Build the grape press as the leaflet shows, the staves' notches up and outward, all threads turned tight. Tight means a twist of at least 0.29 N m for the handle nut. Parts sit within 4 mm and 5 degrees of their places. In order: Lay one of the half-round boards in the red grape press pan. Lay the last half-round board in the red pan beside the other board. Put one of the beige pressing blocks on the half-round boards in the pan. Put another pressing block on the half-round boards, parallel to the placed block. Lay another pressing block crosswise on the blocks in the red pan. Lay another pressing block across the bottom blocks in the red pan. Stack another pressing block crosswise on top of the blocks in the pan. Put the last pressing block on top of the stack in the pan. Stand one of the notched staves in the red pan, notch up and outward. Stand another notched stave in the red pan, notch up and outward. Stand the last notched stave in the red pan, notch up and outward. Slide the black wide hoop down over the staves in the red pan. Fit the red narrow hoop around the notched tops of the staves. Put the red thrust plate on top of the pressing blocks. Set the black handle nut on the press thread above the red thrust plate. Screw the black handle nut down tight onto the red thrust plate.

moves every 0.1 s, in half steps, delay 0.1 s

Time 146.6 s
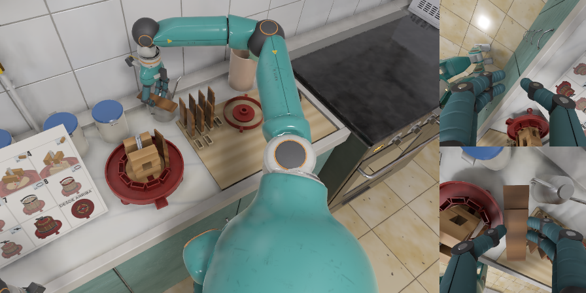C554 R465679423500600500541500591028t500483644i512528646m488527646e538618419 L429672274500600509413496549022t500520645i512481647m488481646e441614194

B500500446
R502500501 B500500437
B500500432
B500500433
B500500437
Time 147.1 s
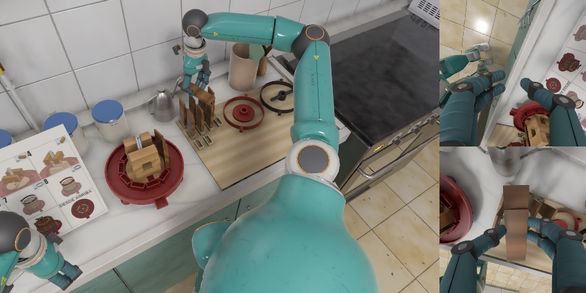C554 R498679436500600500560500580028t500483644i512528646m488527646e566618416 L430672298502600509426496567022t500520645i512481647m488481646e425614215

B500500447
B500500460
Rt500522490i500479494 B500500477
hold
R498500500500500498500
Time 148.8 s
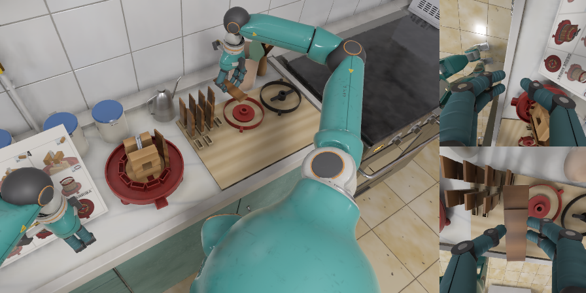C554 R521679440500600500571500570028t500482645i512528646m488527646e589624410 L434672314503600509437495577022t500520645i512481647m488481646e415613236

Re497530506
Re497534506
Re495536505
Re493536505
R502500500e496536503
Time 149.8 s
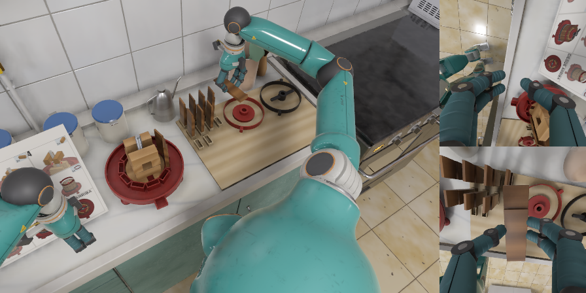C554 R521679440500600500571500570028t500482645i512528646m488527646e588638412 L434672314503600508437496577022t500520645i512481647m488481646e415614236

R505506491506496513500
R510508483509494521500
R512508481511492526500
R513508479513492528500
R513510477513492528500
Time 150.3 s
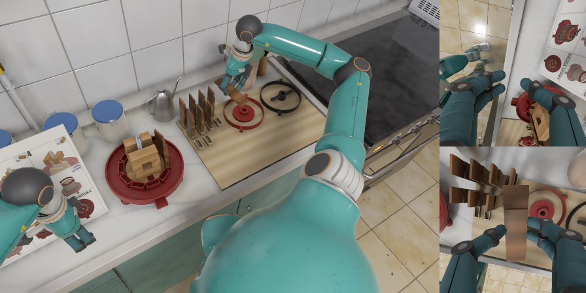C554 R523681437486599506568505573028t500482645i512528646m488527646e600634407 L434672314503600509437496578022t500520645i512481647m488481646e415614236

R511512477513490528500
R507512477515490528500
R507512477515490528500
R511512479515492528500
R512512483515494528500
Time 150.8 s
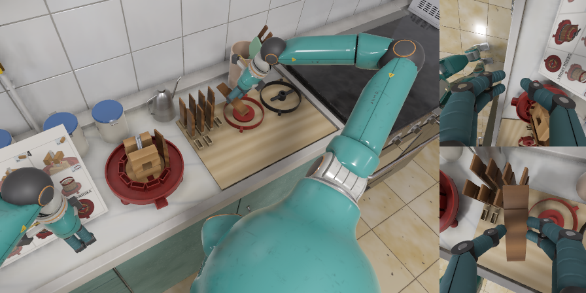C554 R525684432464592515560511579028t500482645i512528646m488527646e612606392 L434672314503600508437496577022t500520645i512481647m488481646e415614236

R512512483517494528500
R512510481517492528500
R511510479517492528500
R510512481519494529500
R510514481519494527500
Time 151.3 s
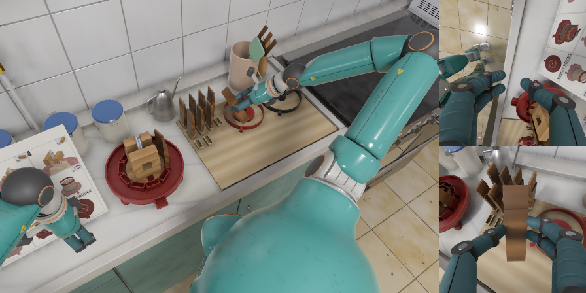C554 R528687426438575525550513585028t500482645i512528646m488527646e614596382 L434672314503600508437496577022t500520645i512481647m488481646e415614236

R510514481517494526500
R511514479517494526500
R511514479519496527500
R511514479519496527500
R510512481519496527500
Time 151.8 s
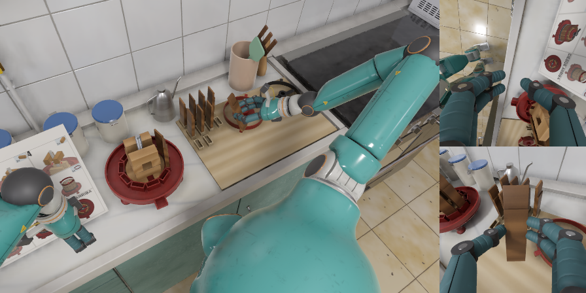C554 R531690420421552532543510590028t500482645i512528646m488527646e617599383 L434672314503600509437496577022t500520645i512481647m488481646e415614236

R510512481519496527500
R510514481519498525500
R510514481519498525500
R510514481519498527500
R510518481519498527500
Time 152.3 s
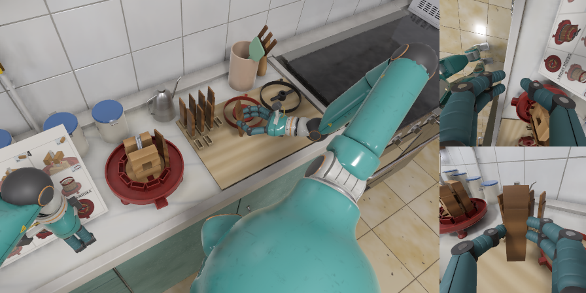C554 R533693415411526537539503592028t500482645i512528646m488527646e617610390 L434672314503600509437496577022t500520645i512481647m488481646e415614236

R510526483517500522500
R508536487516500518500
R503544492511500511500
R502546496503500506500
R500540498
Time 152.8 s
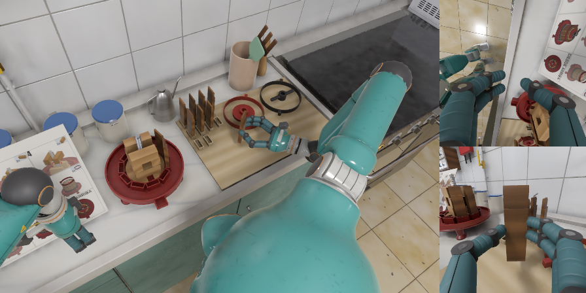C554 R535701411407503538538497593028t500482645i512528646m488527646e616630398 L434672314503600509437496577022t500520645i512481647m488481646e415614236

R500534500
R500520500
hold
hold
hold
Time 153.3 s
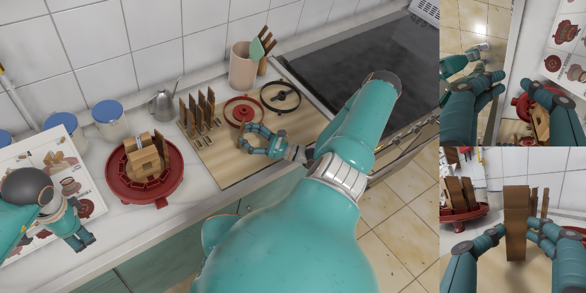C554 R535708410407502538538497593028t500482645i512528646m488527646e616637399 L434672314503600509437496577022t500520645i512481647m488481646e415614236

R500506502500500498500
R500514502
R500514502500500498500
R500512500t500522491i500478493m500478493
hold
hold
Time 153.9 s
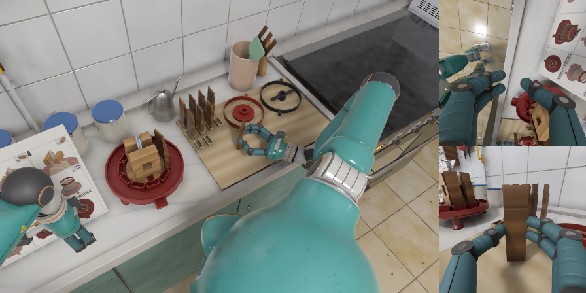C554 R535710411407503538537496593028t500482645i512527646m488527646e616639400 L434672314503600508437496577022t500520645i512481647m488481646e415614236

hold
Rt500504498i500504500m500502500
Rt500485499i500514500m500514500
Rt500486499i500514500m500514500
Rt500485499i500515499m500514499
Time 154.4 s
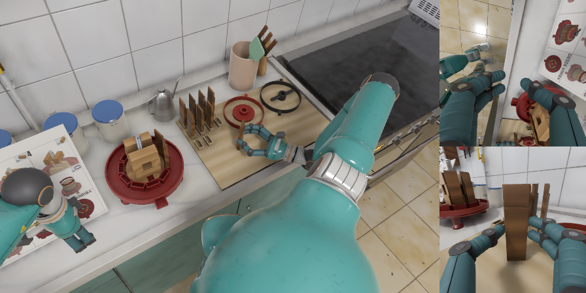C554 R535711411407503538537496593041t500476645i512534646m488533646e616639400 L434673314503600508437496577022t500520645i512481647m488481646e415614236

Rt500491500i500504500m500505500
Rt500497501i500498501m500499501
Ri500495501
Rt500502501m500497500
Rm500498500
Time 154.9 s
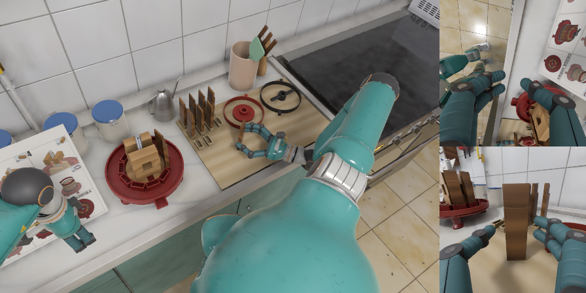C554 R535711411407503538537496593057t500465645i512539646m488539647e615639400 L434672314503600508437496577022t500520645i512481647m488481646e415614236

hold
Ri500499500
hold
hold
hold
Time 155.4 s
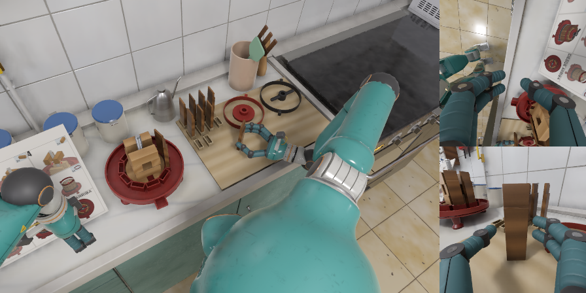C554 R535711411407503538537496593055t500466645i512538647m488538647e616639400 L434672314503600508437496577022t500520645i512481647m488481646e415614236

hold
hold
hold
R517496494
R536490486
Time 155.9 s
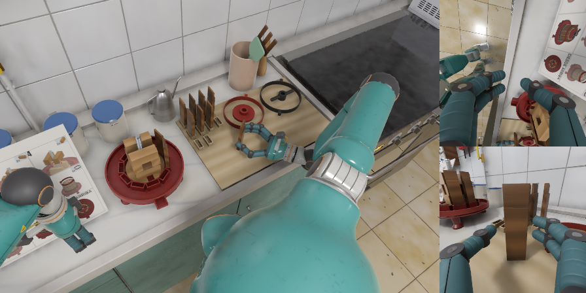C554 R536711411407503538537496593055t500466645i512538647m488538647e616639400 L434672314503600508437496577022t500520645i512481647m488481646e415614236

R544482487
R539474495500498500500
R524454515501496496500
R509436537499494494500
R497422554495492489500
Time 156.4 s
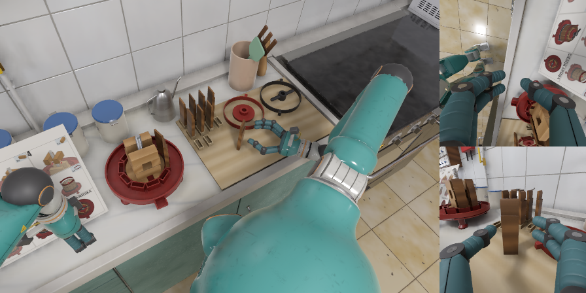C554 R545704410407505537536496593055t500466645i512538647m488538647e618629397 L434672314503600508437496577022t500520645i512481647m488481646e415614236

R492422560490494483500
R489440557485502474500
R486460549480510465500e499416447
R483474540480514463500
R483480538480516463500
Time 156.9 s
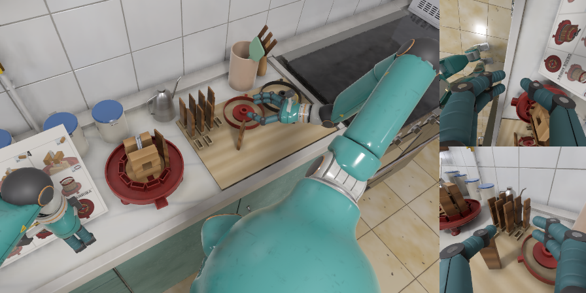C554 R542687426412531535537500593055t500466645i512538647m488538647e616603386 L434672314503600508437496577022t500520645i512481647m488481646e415614236

R483486536480518463500
R484486534484518464500
R485488526486516468500
R489488521487514472500
R492490513489510476500
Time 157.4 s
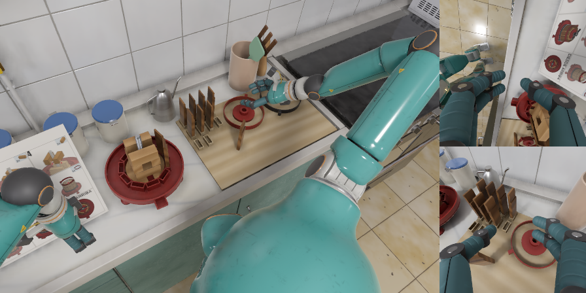C554 R538684435432561540551500586055t500466645i512538647m488538647e615592378 L433672314503600508437496577022t500520645i512481647m488481646e415613236

R493492505491506479500
R496492501491504479500
R496492499491504479500
R497490494489502476500
R498490488485500472500
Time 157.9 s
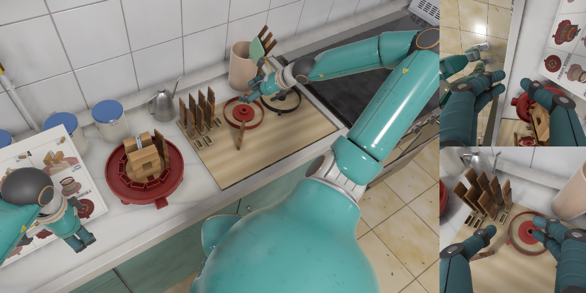C554 R537682436449577537555497583055t500466645i512538647m488538647e613590377 L434672314503600508437496577022t500520645i512481647m488481646e415613236

R499486478482496467500
R500486470479494463500
R500484466475494460500
R500486466473492460500
R500488468474492464500
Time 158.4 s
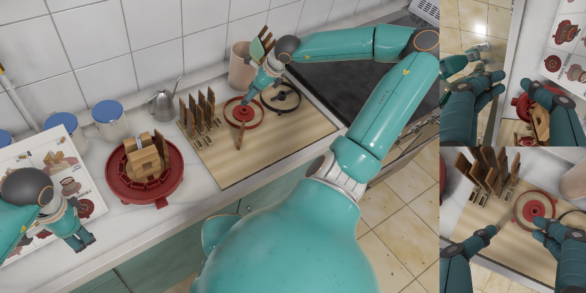C554 R537678429472594521551496586055t500466645i512538647m488538647e613594382 L434672314503600508437496577022t500520645i512481647m488481646e415613236

R502490472478494469500
R505490478483496474500e499618570
R508492487486498480500e499648570
R503494492492498487500e487622553
Re491560523
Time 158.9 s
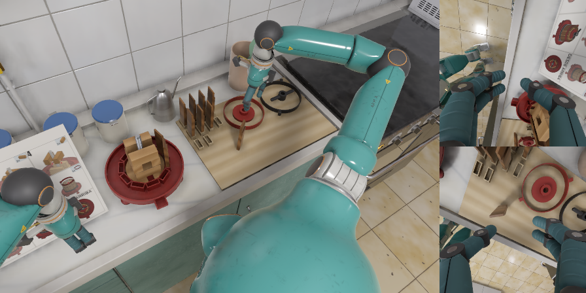C554 R538676422497600501546500589055t500466645i512538647m488538647e611619398 L434673314503600508437496577022t500520645i512481647m488481646e415614236

hold
hold
hold
R498502500e498486498
Re499472494
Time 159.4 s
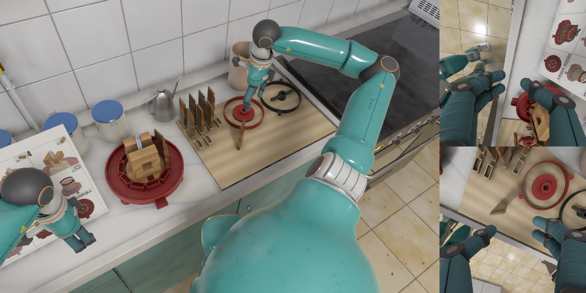C554 R538675421500600500545500589055t500466645i512538647m488538647e610627401 L434672314503600509437495577022t500520645i512481647m488481646e415614236

Re501464490
Re501468490
Re501476492
hold
Re501484496
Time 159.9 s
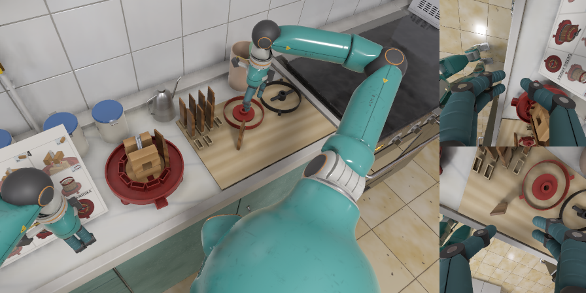C554 R538675421500600500545500589055t500466645i512538647m488538647e610620399 L434673314503600508437496577022t500520645i512481647m488481646e415614236

hold
hold
Re498490498
hold
hold
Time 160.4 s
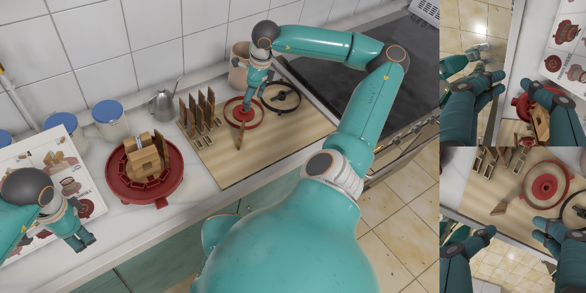C554 R538676421500600500545500589055t500466645i512538647m488538647e609617399 L434673314503600508437496577022t500520645i512481647m488481646e415614236

hold
hold
hold
R498500500500510500500t500503500i500497500m500497500
R499502496500522500500t500512500i500488500m500488500
R497506494500536500500t500512500i500488500m500488500
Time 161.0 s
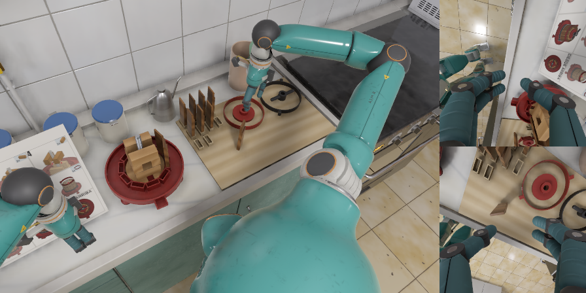C554 R538675421500600501548500588054t500467645i512537647m488537647e609616399 L434672314503600508437496577022t500520645i512481647m488481646e415614236

R493510491498548500500t500512500i500488500m500488500
R491514489498556500500t500505500i500488500m500488500
R491516489498560498500t500501500i500496500m500496500
R491516489500560498500t500508498i500495499m500495499
R491516489500562498500t500502500i500497500m500496500
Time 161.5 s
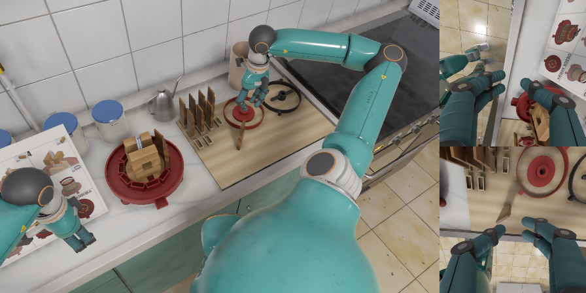C554 R536678419501600500581499559024t500480645i512521647m488521647e608618400 L434672314503600508437496577022t500520645i512481647m488481646e415614236

R491514489500562500500t500504499i500495499m500495499
R493514489498562500500t500510496i500490497m500490497
R493514489498562498500t500501500i500499500m500499500
R491516489500560498500t500496502i500501501m500501501
R491514489500556498500
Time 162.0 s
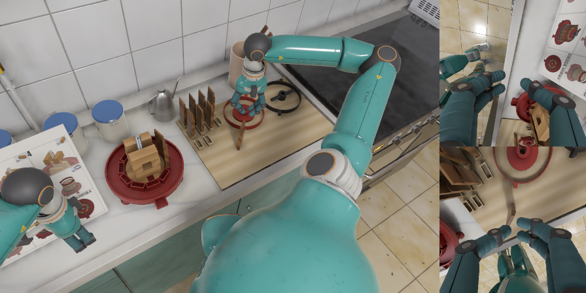C554 R534682416502600499600498505007t500490643i512513645m488513645e606620402 L434672314503600508437496577022t500520645i512481647m488481646e415614236

R493512489500552498500
R495510491500540498500
R497508496500526500500
R500504500500512500500
R500500500
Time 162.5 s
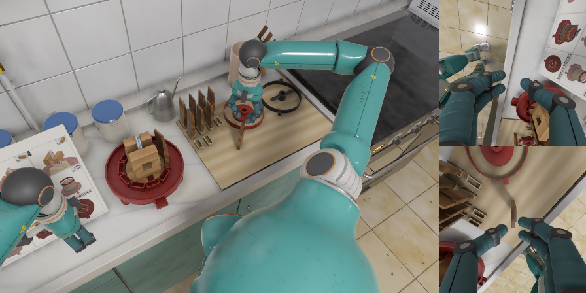C554 R533685413503600499594496466016t500483646i512516646m488516646e605622403 L434672314503600508437496577022t500520645i512481647m488481646e415614236

hold
hold
R502514500
R504530502500498500500
R504536502
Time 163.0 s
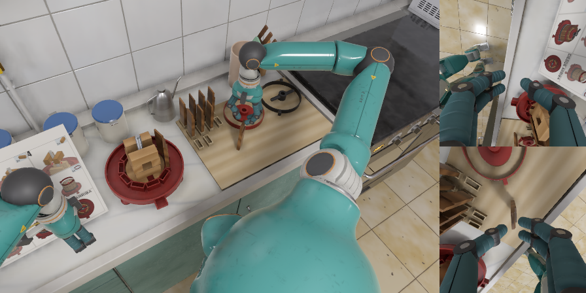C554 R533687413503600499593496463016t500483646i512516646m488516646e605622403 L434672314503600509437496577022t500520645i512481647m488481646e415614236

R502536500
R502530500
R500522500
R500512500
hold
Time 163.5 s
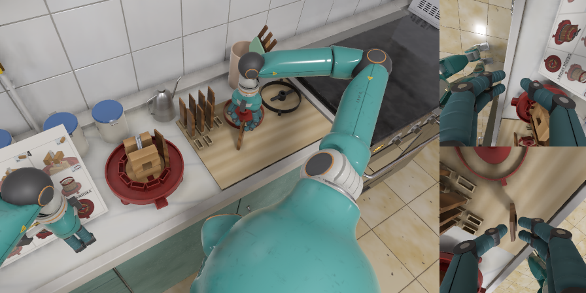C554 R533695414503600499593496464016t500483646i512516646m488516646e604625404 L434672314503600508437496577022t500520645i512481647m488481646e415614236

hold
Rt500505500i500496500m500496500
Rm500495500
R500500500t500506500i500495500
Rt500506500i500495500m500495500
Rt500506500i500495500m500495500
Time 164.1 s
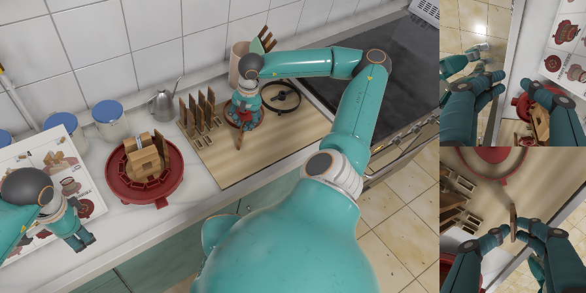C554 R533695414503600499593496464007t500488646i512512646m488512647e604625404 L434672314503600508437496577022t500520645i512481647m488481646e415614236

Rt500505498i500497499m500497499
Rt500514492i500490495m500490495
R500502500t500523486i500483491m500483491
R500498500t500525485i500480490m500480490
R500482500m500480490
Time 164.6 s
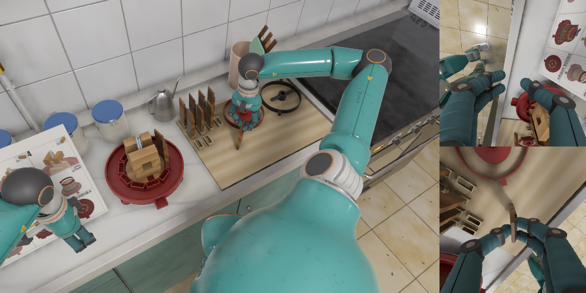C554 R533696414503600499593496464002t500491645i512511646m488510646e604625404 L434672314503600508437496577022t500520645i512481647m488481646e415614236

R500464500
R496450498
R489444491500502500500
R473456478500508500500
R454474466500514500500e457514523
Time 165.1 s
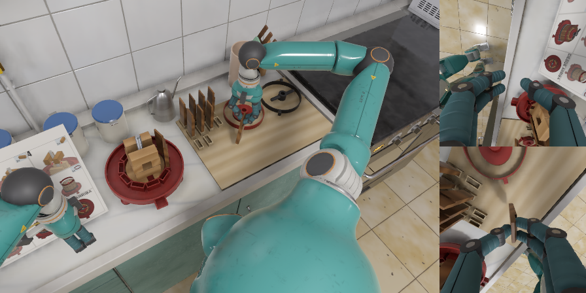C554 R531684412503600499593497463002t500491645i512511646m488510646e604623403 L434672314503600509437496577022t500520645i512481647m488481646e415614236

R435484453500520500500
R420484444500524500500
R417484439500526500500
R417486439498526500500
R417486439498526500500
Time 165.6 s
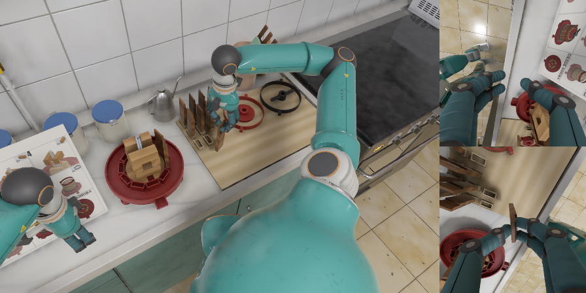C554 R512680398503600499583497445002t500491645i512511646m488510646e586630411 L434672314503600508437496577022t500520645i512481647m488481646e415614236

R417486439498526500500
R417486439500526502500
R417486439500526502500
R417484439498526500500e401482483
R417484439498526500500e406468476
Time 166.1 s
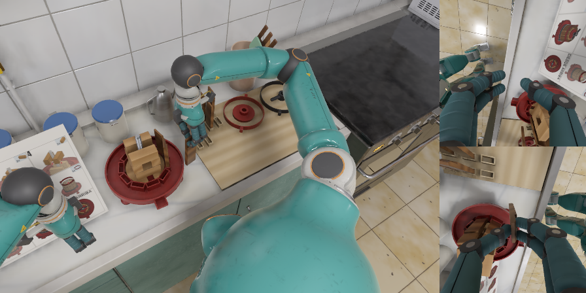C554 R492676384502600498570497428002t500491645i512510646m488510646e558634414 L434672314503600508437496577022t500520645i512481647m488481646e415614236

R417484439500526502500e407474472
R423492442500524500500e411490469
R434494451500520500500
R447498461500516502500
R469516476498510502500
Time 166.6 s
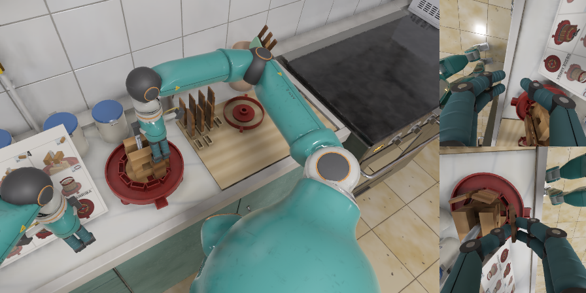C554 R469673367502600498550497414002t500491645i512510646m488510646e533628406 L433672314503600509437495577022t500520645i512481647m488481646e415613236

R485524490
R496518499500502500500
R500506500
R500500500
hold
hold
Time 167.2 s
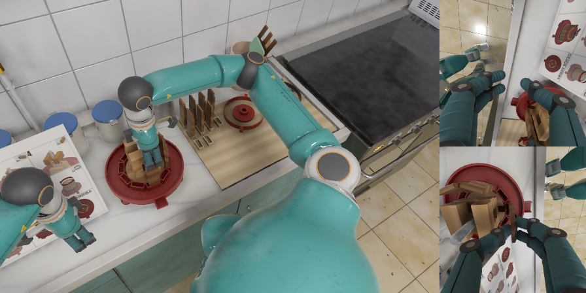C554 R466677365502600497547497412002t500491645i512510646m488510646e529631404 L434672314503600509437496577022t500520645i512481647m488481646e415613236

R493504505
R487508510
R489510509
R493512505
R498512502
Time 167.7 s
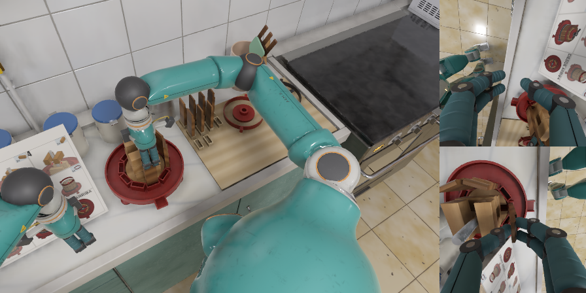C554 R464678366502600497547496412002t500491645i512510646m488510646e528631403 L433672314503600508437496577022t500520645i512481647m488481646e415613236

R500512500
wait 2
R500500500
hold
Rt500523487i500480490m500479490
R502508500
R502516500500500502500
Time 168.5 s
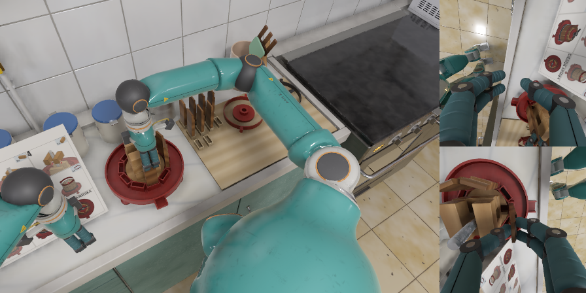C554 R464680367502600497547497412002t500491645i512510646m488510646e528633403 L434672314503600508437496577022t500520645i512481647m488481646e415613236

R502518502500502502500
R500516502
R500510500
R500504500
hold
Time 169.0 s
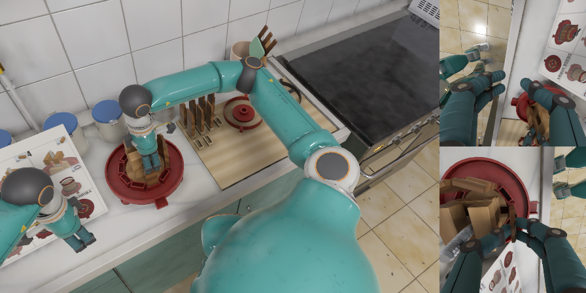C554 R464684367501600497547497412002t500491645i512510646m488510646e529635404 L434672314503600508437496577022t500520645i512481647m488481646e415613236

hold
Rt500518491i500485493m500484493
Rt500506497i500495498m500494498
Rt500499500i500501500m500501500
Rt500498500i500502500m500502500
Rt500498500i500503500m500503500
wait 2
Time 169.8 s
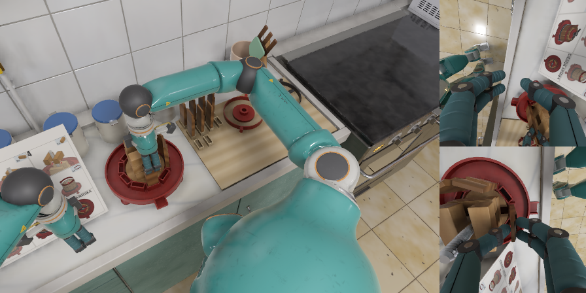C554 R464684367501600497547497412008t500488646i512513646m488513647e529635404 L434672314503600508437496577022t500520645i512481647m488481646e415613236

Rt500498500i500499500
R500498500t500497500i500500501
R500482500i500500501
R500464500i500501500
R503452504500496500500
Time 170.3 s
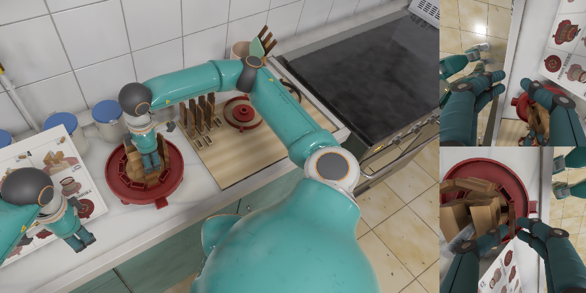C554 R464682367501600497547497412012t500485646i512514647m488514647e529634404 L434672314503600508437496577022t500520645i512481647m488481646e415613236

R508452513500490500500
R520468531500478500500
R532490550500466500500
R544504568502452502500
R550508581502444502500
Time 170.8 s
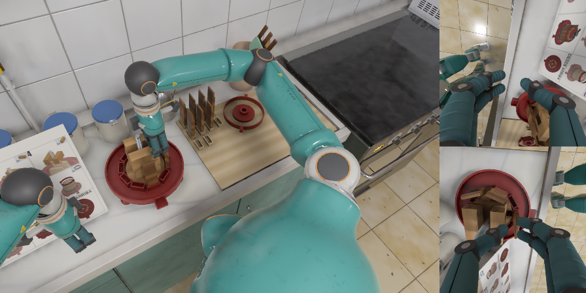C554 R469674375501600497563497423012t500485646i512514647m488514647e534630406 L433672314503600508437496577022t500520645i512481647m488481646e415613236

R553510587502440500500
R553510587502438500500
R551510587502438500500
R553510589502438500500
R553510587502440500500
